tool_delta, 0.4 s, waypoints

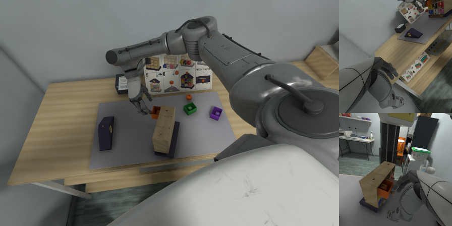R -96 597 459, 43 90 -6, -13 0 -99, 60, tips 12 12 134, 26 88 135, 7 89 135, -11 44 71. L -642 615 6, 0 100 0, -12 0 -99, 59, tips 12 -13 134, 26 -88 136, 7 -89 136, -11 -43 71. Base. Head -33 55. Camera 757, 0 82 57, 100 0 0

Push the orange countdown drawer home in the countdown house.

R527502513500500500501t500500500i500500500m500500500r500500500 L499500501t500500500i500500500m500500500r500500500 B500500500
